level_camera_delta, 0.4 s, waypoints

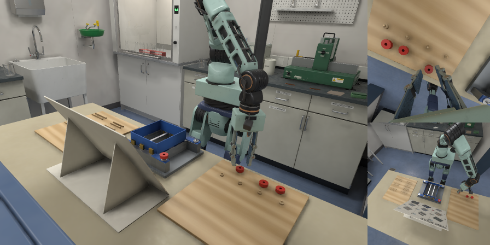R 219 457 741, 0 100 0, -100 0 -2, 42. Base. Camera 521, 1 40 92, 100 -3 0

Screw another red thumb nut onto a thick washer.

R501527501500500500500 B500500500
